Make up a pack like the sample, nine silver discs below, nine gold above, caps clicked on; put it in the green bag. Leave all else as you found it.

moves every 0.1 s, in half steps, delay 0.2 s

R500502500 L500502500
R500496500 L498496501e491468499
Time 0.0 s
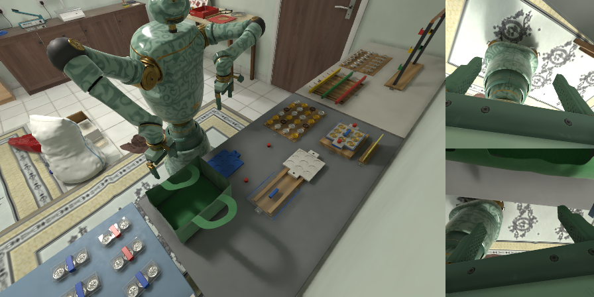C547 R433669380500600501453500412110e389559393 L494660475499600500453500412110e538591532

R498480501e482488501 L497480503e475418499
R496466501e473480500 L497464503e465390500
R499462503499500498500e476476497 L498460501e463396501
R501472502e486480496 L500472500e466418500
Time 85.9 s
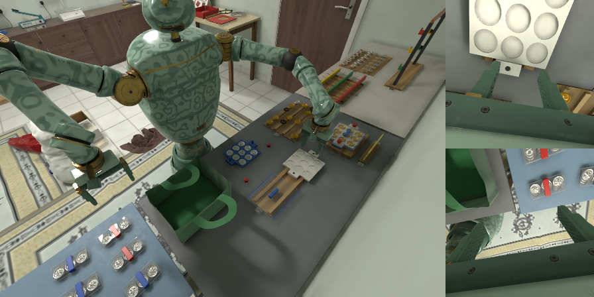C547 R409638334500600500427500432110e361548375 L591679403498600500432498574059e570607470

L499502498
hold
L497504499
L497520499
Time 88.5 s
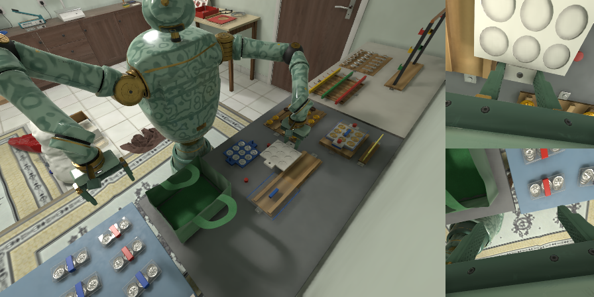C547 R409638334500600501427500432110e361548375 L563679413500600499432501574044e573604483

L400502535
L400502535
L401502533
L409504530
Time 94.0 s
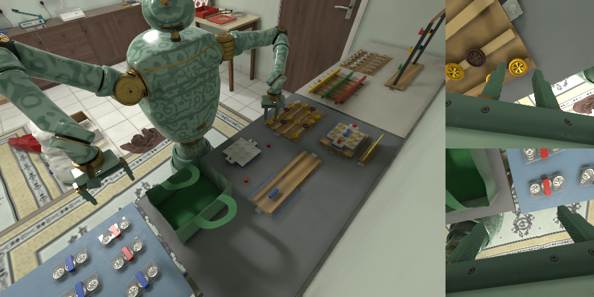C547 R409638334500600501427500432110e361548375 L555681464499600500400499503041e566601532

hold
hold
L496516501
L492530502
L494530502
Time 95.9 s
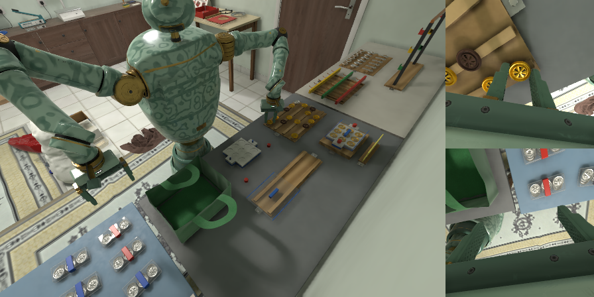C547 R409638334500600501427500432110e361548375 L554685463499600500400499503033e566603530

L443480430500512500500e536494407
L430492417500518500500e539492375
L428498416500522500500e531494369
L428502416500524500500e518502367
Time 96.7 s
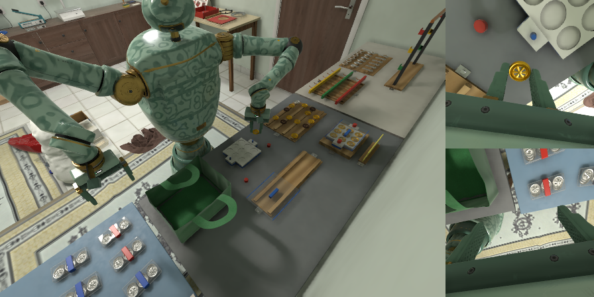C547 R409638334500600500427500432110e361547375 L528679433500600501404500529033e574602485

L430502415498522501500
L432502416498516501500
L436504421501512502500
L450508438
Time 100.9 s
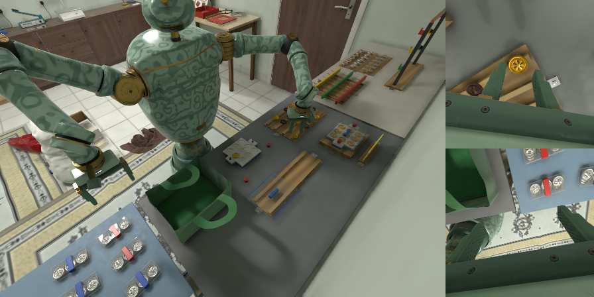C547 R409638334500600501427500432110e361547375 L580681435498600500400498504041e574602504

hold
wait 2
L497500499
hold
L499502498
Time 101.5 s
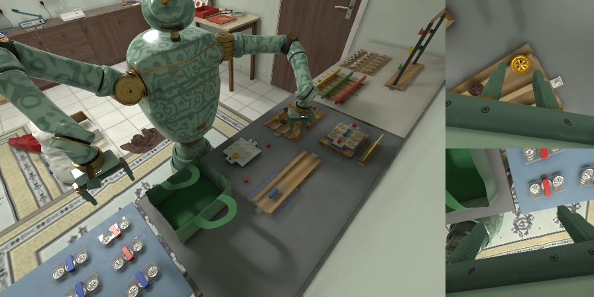C547 R409638334500600501427500432110e361547375 L581681435499600500400499504041e574602504

hold
hold
L498516501
L498530501
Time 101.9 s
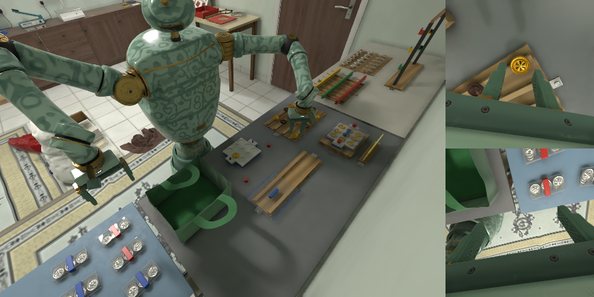C547 R409638334500600501427500432110e361547375 L581681435499600500400499504041e574602504

L498532501
L498524501
L500514500
hold
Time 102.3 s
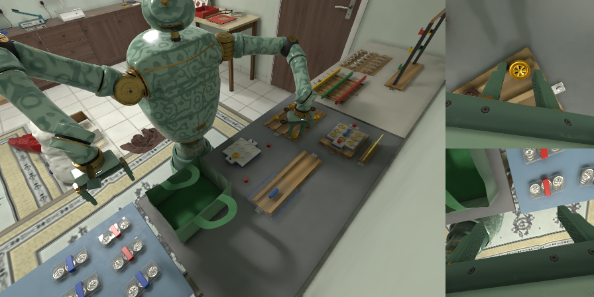C547 R409638334500600501427500432110e361547375 L581686435499600500400499504041e574604503

hold
L498502501500500500490
hold
hold
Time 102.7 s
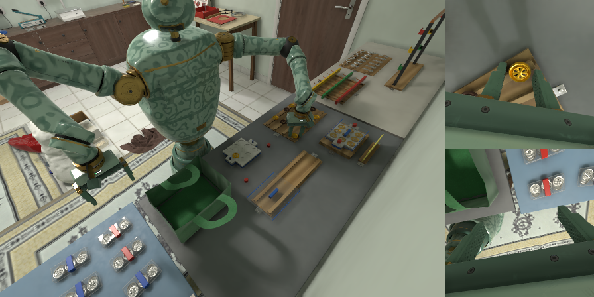C547 R409638334500600501427500432110e361547375 L581687435499600500400499504041e574605502

L500502500500500500497
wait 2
L491478497
L476458489
L446462473
L417480456
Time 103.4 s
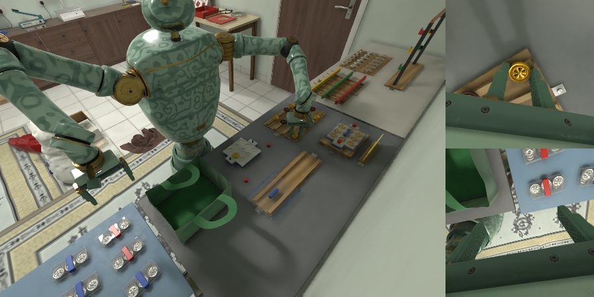C547 R409638334500600501427500432110e361547375 L579684434499600500400499504032e574603503

L404492446
L399498445
L397502446e497492421
L400502447
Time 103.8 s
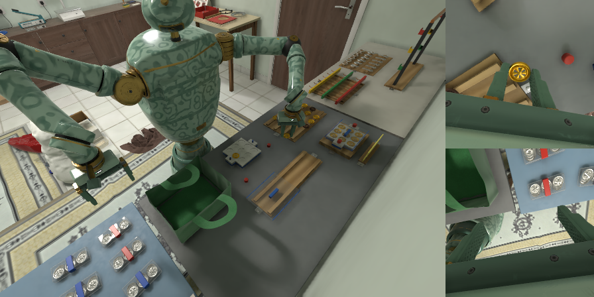C547 R409638334500600501427500432110e361547375 L562679425499600500400499504032e574602492

L400502447
L400502447
L399502445
L402502447
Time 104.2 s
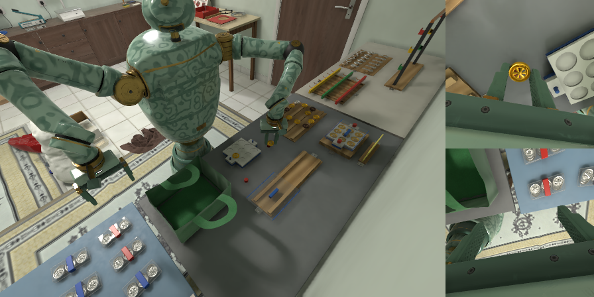C547 R409638334500600500427500432110e361548375 L541680414499600500400499504032e572602473

L402502448
L407504451
L429508461
L454510474
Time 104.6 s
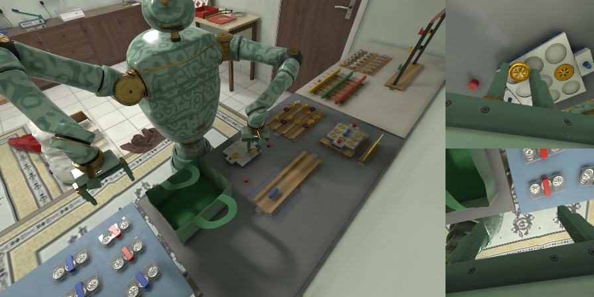C547 R409638334500600500427500432110e361548375 L520680402499600500400499504032e563602454

L477508488
hold
hold
hold
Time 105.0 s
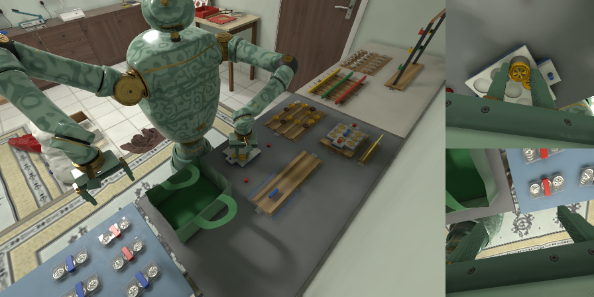C547 R409638334500600501427500432110e361548375 L511681398499600500400499504032e559603449

hold
hold
L501502502
hold
L501502502
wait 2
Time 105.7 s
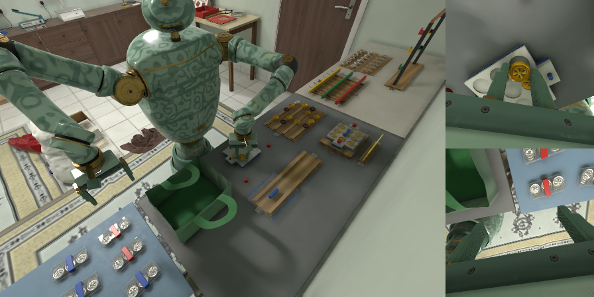C547 R409638334500600501427500432110e361548375 L511681398499600500400499504032e559603449

L500514500
L501526497
L500526500
L500518500
L500510500
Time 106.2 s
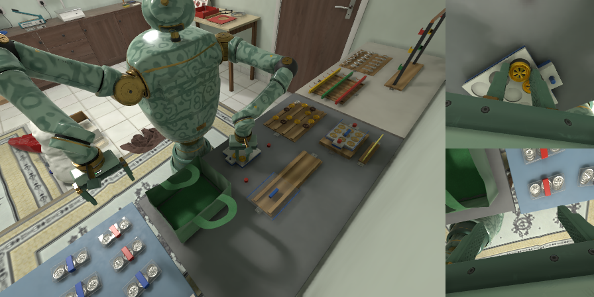C547 R409638334500600501427500432110e361548375 L512684398499600500400499504032e559605449

L500508500
hold
hold
hold
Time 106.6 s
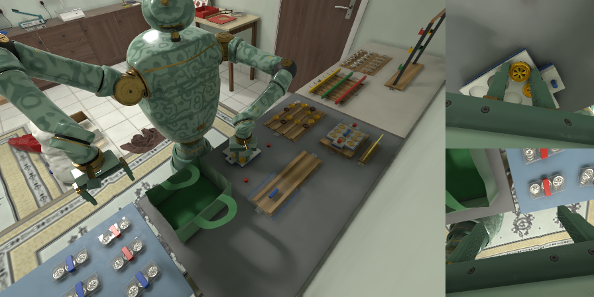C547 R409638334500600501427500432110e361548375 L512686398499600500400499504032e559607449

L501502502499500498505
hold
L498502501
hold
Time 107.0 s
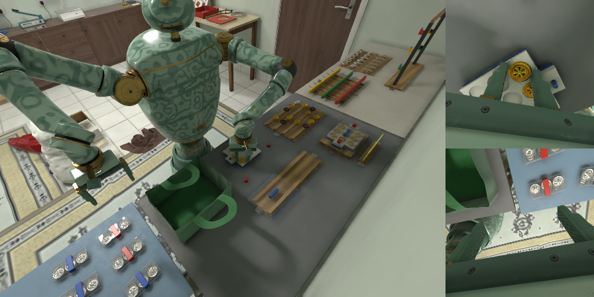C547 R408638334500600501427500432110e361548375 L512686398499600500400499504037e559607449

L504490507
L512470517
L527464540
L544474568
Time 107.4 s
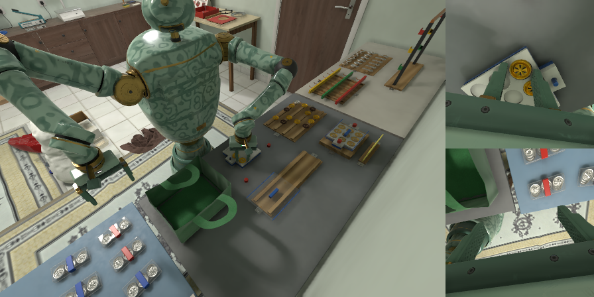C547 R408638334500600501427500432110e361548375 L512684399500600500400500504037e559606449

L559490589500500500503
L563498596
L563502596
L563502596
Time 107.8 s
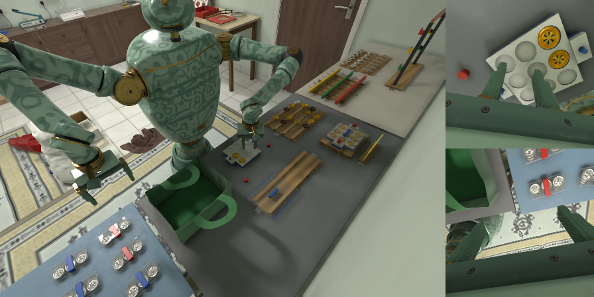C547 R409638334500600501427500432110e361548375 L524679416499600499400500504040e570601468

L565504595
L565504595
L563504596503500501500
L563502596
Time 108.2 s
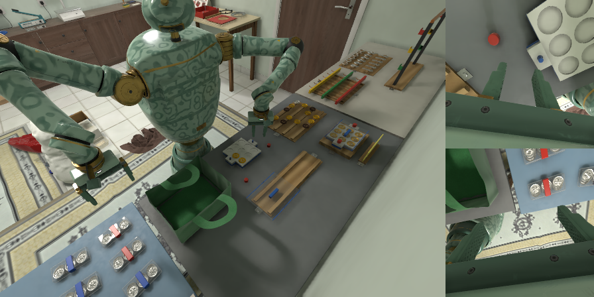C547 R409638334500600501427500432110e361548375 L538679435499600499400499504040e575600494

L565502595
L565504595
L562504594
L562504592
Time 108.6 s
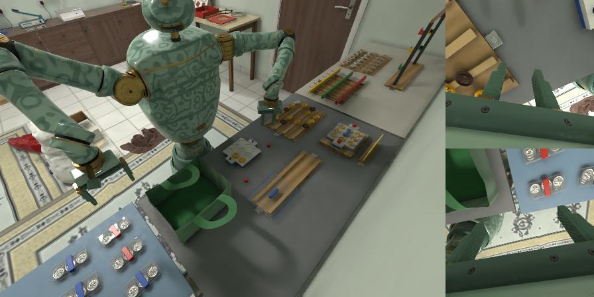C547 R409638334500600501427500432110e361548375 L551679455499600499400499504040e570600522

L553508578
L539514557
L523514533
hold
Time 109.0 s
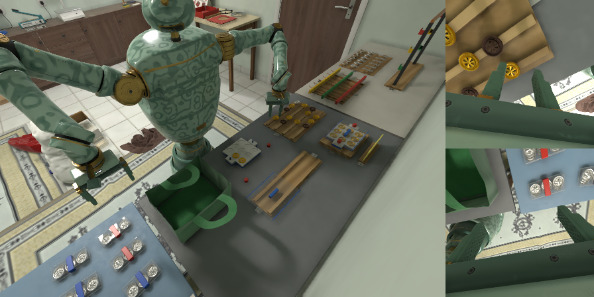C547 R409638334500600501427500432110e361548375 L562680471499600500400499504040e561601540

hold
hold
hold
L500514500
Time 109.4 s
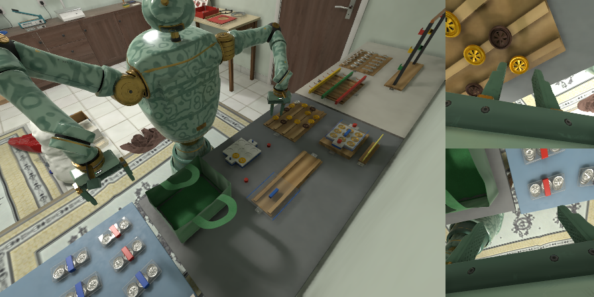C547 R409638334500600501427500432110e361548375 L564681473499600500400499504040e560601541

L501528502
L501530502
L500522500
L500512500
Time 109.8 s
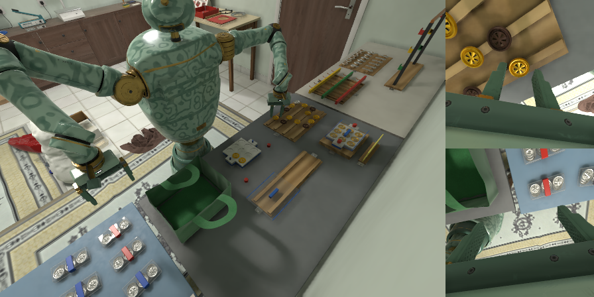C547 R409638334500600501427500432110e361548375 L564685473499600500400499504040e561601539

L500506500
hold
hold
L500502500500500500490
hold
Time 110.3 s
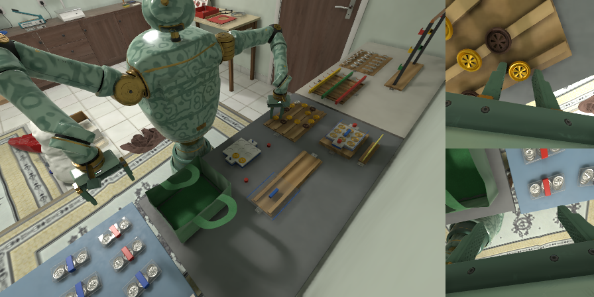C547 R409638334500600501427500432110e361548375 L564687473499600500400499504040e561602539

hold
hold
L500502500500500500497
hold
L500502500500500500497
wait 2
L493478492
L482458476
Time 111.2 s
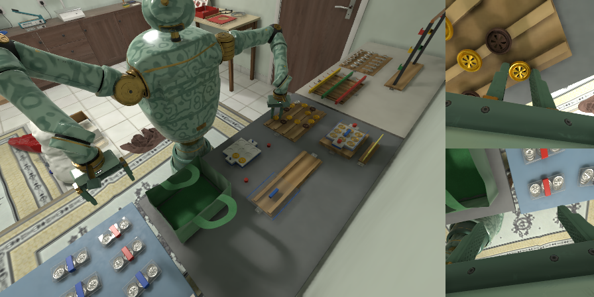C547 R409638334500600501427500432110e361548375 L564687473499600500400499504033e561602539

L463462447
L447480418
L439494404500500500500e554494389
L436500402e548492376
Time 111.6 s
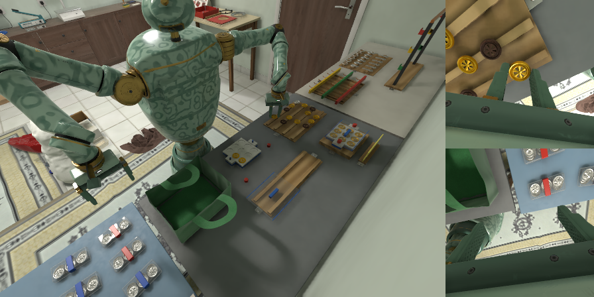C547 R408638334500600500427500432110e361548375 L557679462499600500400499504033e566601530

L436502402
L435502405
L436502402
L436502402
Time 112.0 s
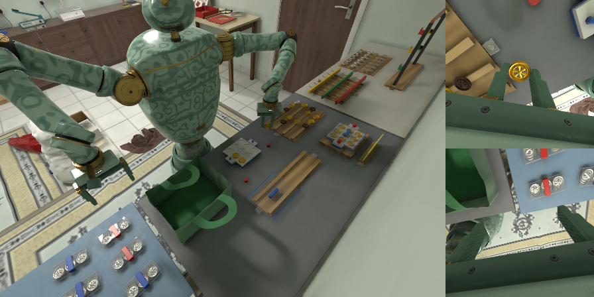C547 R409638334500600500427500432110e361548375 L545679444500600500400500504033e573600510

L436502402
L436502402
L439502404
L441504409
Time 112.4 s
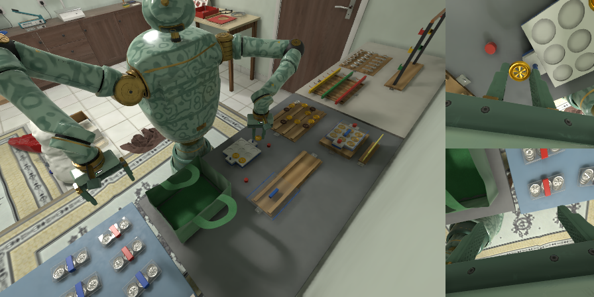C547 R409638334500600500427500432110e361548375 L530679421499600501400499504033e572601475

L455508428
L471512453
L487510479
hold
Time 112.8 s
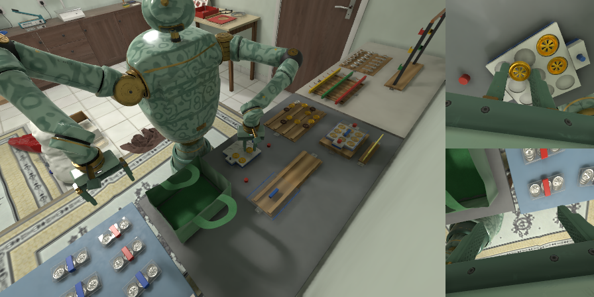C547 R408638334500600501427500432110e361548375 L520680406499600501400499504033e565602458

L500502500
hold
L500504500
L502514499
L502524499
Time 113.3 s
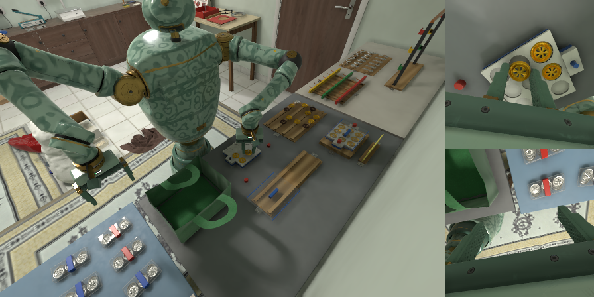C547 R409638334500600501427500432110e361548375 L519681405499600500400499504033e565603457

L500524500
L500518500
L500512500
L501508502
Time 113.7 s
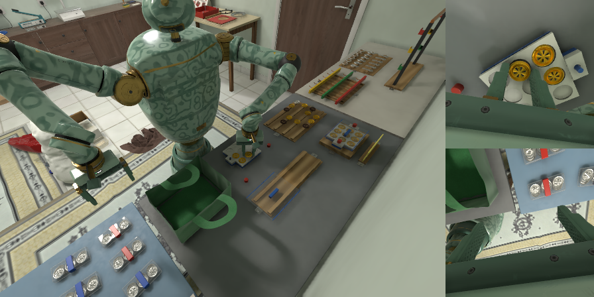C547 R409638334500600501427500432110e361548375 L519685405499600500400499504033e565606457

hold
hold
hold
L498502501500500500504
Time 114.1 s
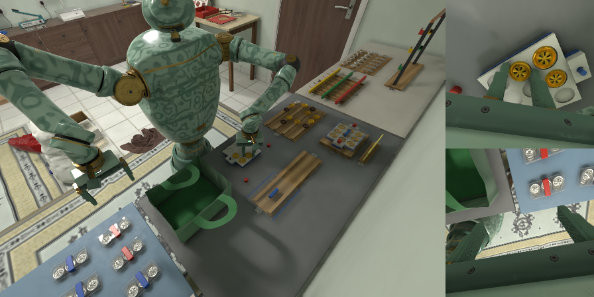C547 R409638334500600501427500432110e361548375 L519686405499600500400499504033e564606457

hold
L500502500
hold
L506490506
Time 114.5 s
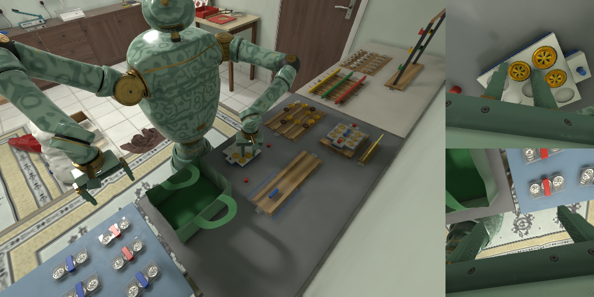C547 R409638334500600501427500432110e361548375 L519686405499600500400499504037e564606457

L513470515
L530462535
L554474561
L570490579500500500504
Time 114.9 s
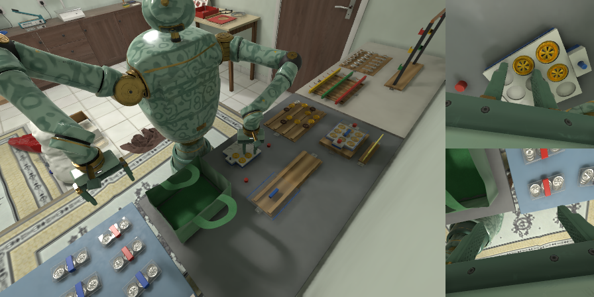C547 R408638334500600501427500432110e361548375 L522681408499600500400499504037e567602462

L577500585
L578502585
L577502585
L577502585
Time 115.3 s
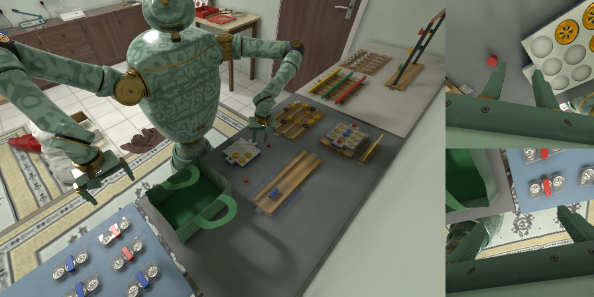C547 R409638334500600501427500432110e361548375 L538679425499600499400499504041e574601485

L576502583
L578504583
L578504583
L576502583
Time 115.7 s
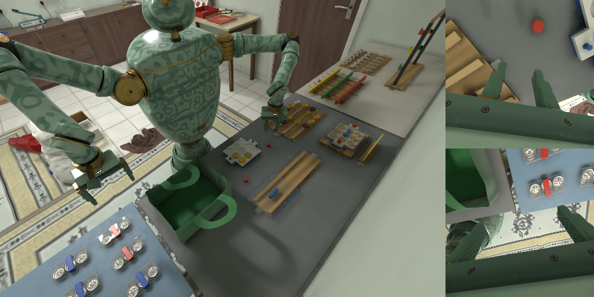C547 R409638334500600501427500432110e361548375 L555679442499600499400499504041e573601510

L576502583
L578502583
L575504581
L564506570
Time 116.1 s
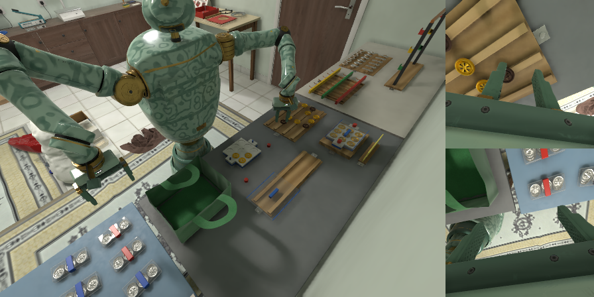C547 R409638334500600501427500432110e361548375 L569679458499600499400499504041e569601525

L545512551
L525512528
L512506511
L503502501
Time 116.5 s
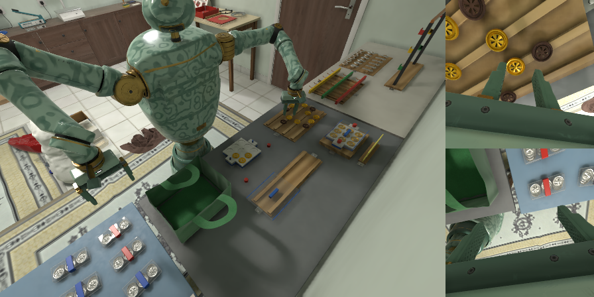C547 R409638334500600501427500432110e361548375 L582681471499600499400499504041e562601537

hold
hold
hold
L500516500
L500530500
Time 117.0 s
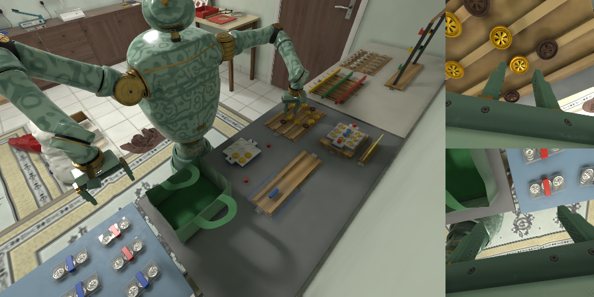C547 R409638334500600501427500432110e361548375 L582681471499600500400499504041e562601537

L501530502
L499522503
L498514501
hold
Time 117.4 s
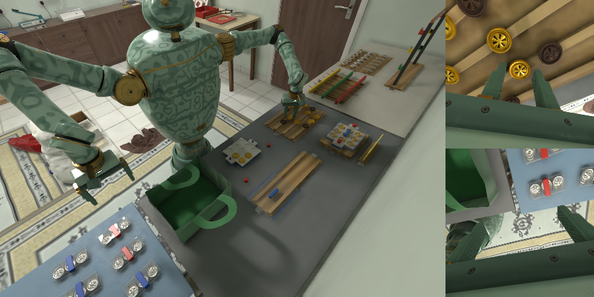C547 R409638334500600501427500432110e361548375 L582686472499600500400499504041e563602536

L500504500
L500502500500500500489
hold
hold
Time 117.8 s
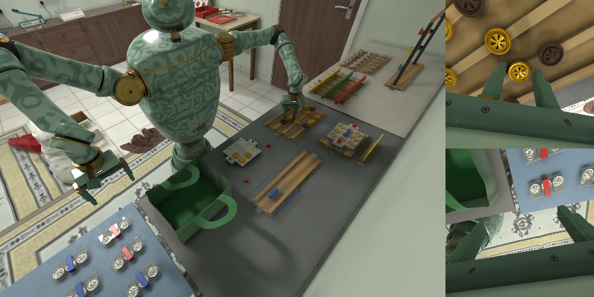C547 R409638334500600501427500432110e361548375 L582687471499600500400499504041e563602535

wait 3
L490478495
L477458486
L450464465
L423480446e519494467
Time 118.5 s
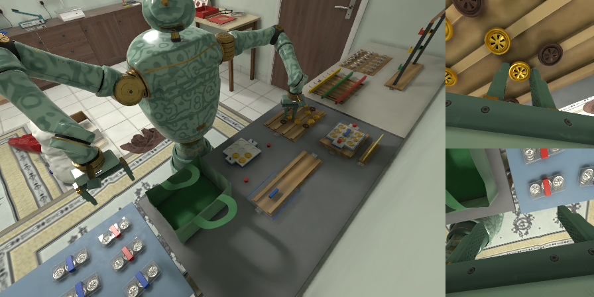C547 R409638334500600501427500432110e361548375 L581683471499600500400499504032e563601536

L409494436e528494449
L408498434e532496434
L407502437
L407502437
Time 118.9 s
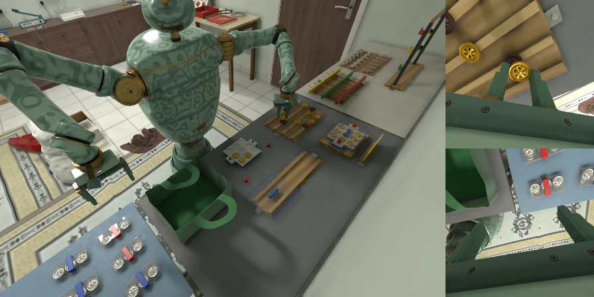C547 R409638334500600501427500432110e361548375 L565679459500600500400500504032e568600526

L407504437
L407502435
L407502435
L409502436
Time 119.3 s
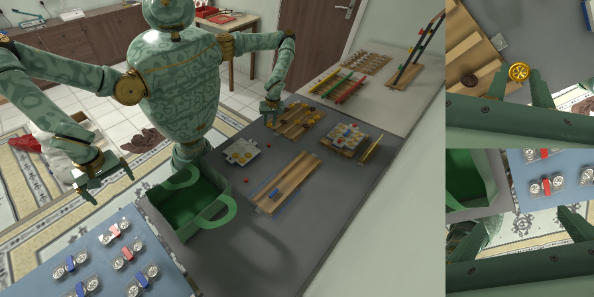C547 R409638334500600500427500432110e361548375 L545679446500600500400500504032e574601506

L407502437e494498372
L407502435
L408502434
L409502436
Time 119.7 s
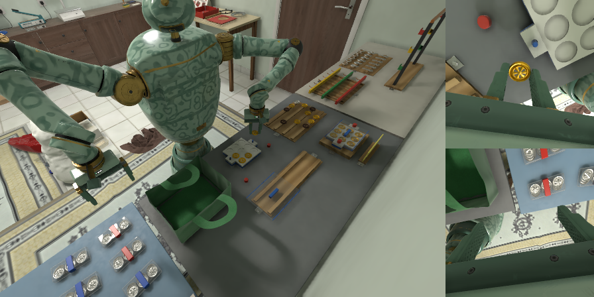C547 R409638334500600500427500432110e361547375 L525679432500600500400500504032e573602479

L411502435
L417502440
L433506454
L455510468
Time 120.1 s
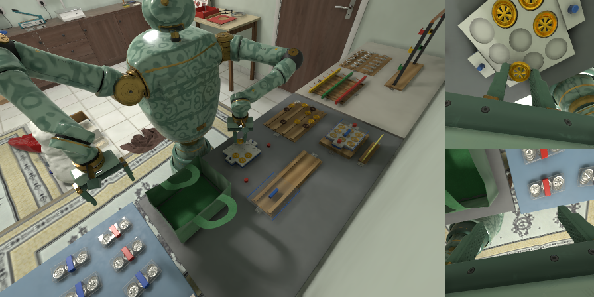C547 R409638334500600500427500432110e361548375 L506680419499600500400499504032e563603454

L478508484
hold
hold
hold
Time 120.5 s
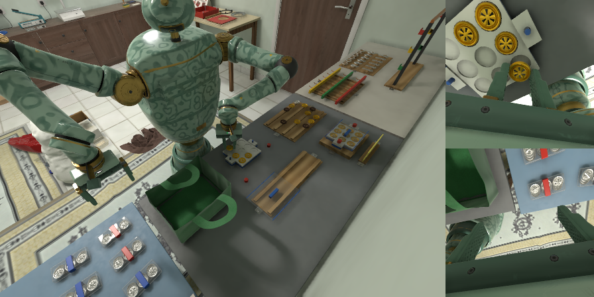C547 R409638334500600501427500432110e361548375 L498681413499600500400499504032e559604448

L500516500
L499528498
L498528501
L500518500
